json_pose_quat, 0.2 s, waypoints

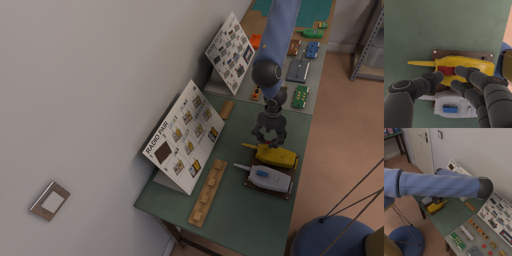R 497 -246 108, 0 0 -100, -98 18 0, 17, tips 0 -20 176, 15 22 179, -15 16 177. Base. Camera 541 371 979, 26 -57 -78, -96 -24 -15
{"arm": {"position": [0.497, -0.246, 0.108], "rotation": [0.002, -0.639, 0.769, 0.000], "gripper": 0.017, "thumb": [0.000, -0.020, 0.176], "index": [0.015, 0.022, 0.179], "middle": [-0.015, 0.016, 0.177]}, "base": [0.000, 0.000, 0.000]}

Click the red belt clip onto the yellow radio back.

{"arm": {"position": [0.485, -0.225, 0.097], "rotation": [-0.002, -0.640, 0.768, 0.005], "gripper": 0.002, "thumb": [0.000, -0.015, 0.175], "index": [0.015, 0.017, 0.177]}}
